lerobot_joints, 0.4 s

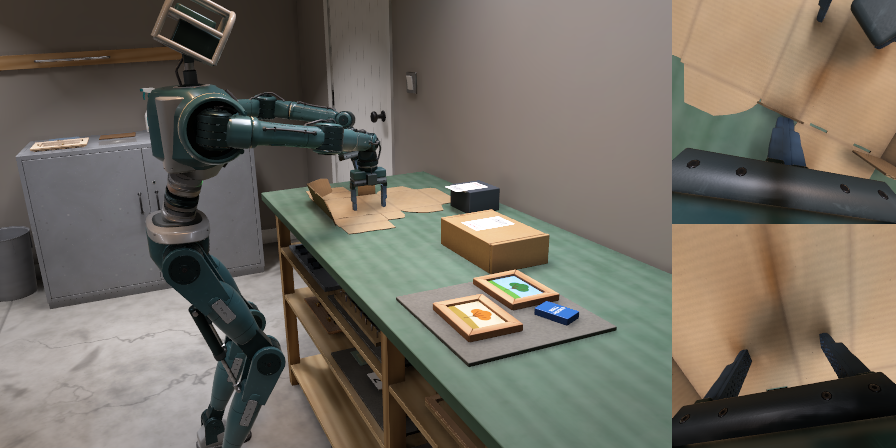R joints 80 0 -98 49 87 -78 -36, 556 2 15, 0 0 -100, 100 -6 0, 90. L joints 86 33 -97 68 98 -65 -49, 599 173 71, 14 -25 -96, -98 -14 -11, 0. Torso joints 410. Base. Camera -166 -1751 560, 31 90 -30, 94 -34 -5
{"right_j1.pos": 79.7, "right_j2.pos": 0.1, "right_j3.pos": -97.5, "right_j4.pos": 49.2, "right_j5.pos": 87.1, "right_j6.pos": -77.7, "right_j7.pos": -36.4, "right_grip.pos": 82, "left_j1.pos": 85.6, "left_j2.pos": 33.0, "left_j3.pos": -97.1, "left_j4.pos": 68.3, "left_j5.pos": 98.0, "left_j6.pos": -64.6, "left_j7.pos": -49.4, "left_grip.pos": 0, "t1.pos": 409.5, "forward.pos": 0.0, "left.pos": 0.0, "turn_left.pos": 0.0}

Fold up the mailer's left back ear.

{"right_j1.pos": 78.2, "right_j2.pos": -0.4, "right_j3.pos": -98.3, "right_j4.pos": 48.1, "right_j5.pos": 86.3, "right_j6.pos": -76.0, "right_j7.pos": -36.8, "right_grip.pos": 82, "left_j1.pos": 82.2, "left_j2.pos": 28.3, "left_j3.pos": -99.0, "left_j4.pos": 67.2, "left_j5.pos": 96.0, "left_j6.pos": -59.0, "left_j7.pos": -29.3, "left_grip.pos": 36, "t1.pos": 409.4, "forward.pos": 0.0, "left.pos": 0.0, "turn_left.pos": 0.0}
